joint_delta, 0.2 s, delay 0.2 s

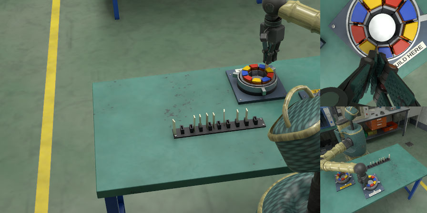R joints 125 60 68 84 107 101 -72, 759 -510 108, -2 1 -100, 100 8 -2, 2. Torso joints 404. Base. Camera -492 737 1234, 68 -40 -61, -54 -84 -6

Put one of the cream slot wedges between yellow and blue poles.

R488507493512493481503498
